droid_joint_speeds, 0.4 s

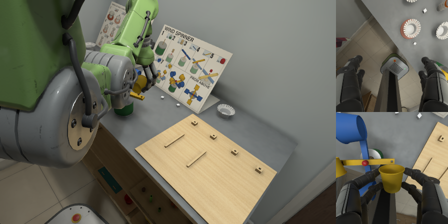R joints -28 -13 72 50 127 139 -127, 457 3 182, 0 1 -100, 21 -98 -1, 49, tips 18 -32 146, 18 33 147, -18 28 146, -18 -28 146. L joints 34 -35 89 61 113 156 -151, 374 395 234, 0 0 -100, 64 -77 0, 126, tips 18 74 147, 18 -74 147, -18 -74 147, -18 74 147. Torso joints 806. Base. Camera -10 -399 568, 67 38 -63, 57 -81 12

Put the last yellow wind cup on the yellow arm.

[0.04, 0.26, -0.24, -0.11, 0.11, -0.16, 0.07, 0.63, 0.000, 0.000, 0.000, 0.000, 0.000, 0.000, 0.000, 0.000, 0.000, 0.000, 0.000, 0.000, 0.00, 0.00, 0.00, 0.00, 0.00, 0.00, 0.00, 0.00, 0.000, 0.000, 0.000, 0.000, 0.000, 0.000, 0.000, 0.000, 0.000, 0.000, 0.000, 0.000, 0.000, 0.000, 0.000, 0.000]
